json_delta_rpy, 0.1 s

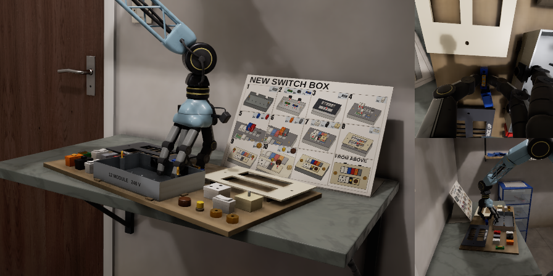R 752 -344 40, -1 -1 -100, -98 22 0, 11, tips 0 -18 175, 30 104 172, 0 16 177, -30 95 176. Camera -355 -970 374, 86 46 -20, 48 -88 4

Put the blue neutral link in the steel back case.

{"arm": {"position": {"x": -6.3, "y": 1.0, "z": 14.8}, "grip": 0.00}}
